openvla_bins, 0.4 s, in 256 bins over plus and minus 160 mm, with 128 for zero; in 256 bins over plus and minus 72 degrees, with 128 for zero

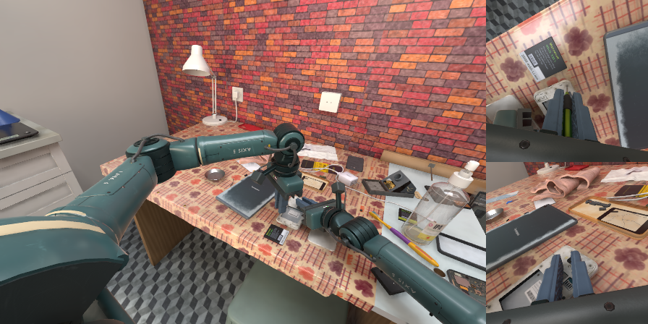R 189 126 639, -32 -16 93, 94 -17 29, 12. L 106 126 568, 1 86 51, -33 -48 81, 11. Base. Head 35 30. Camera 454, 0 -86 -51

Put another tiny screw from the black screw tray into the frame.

142 129 91 124 130 127 39 128 116 121 128 127 127 0 128 128 128 128 128
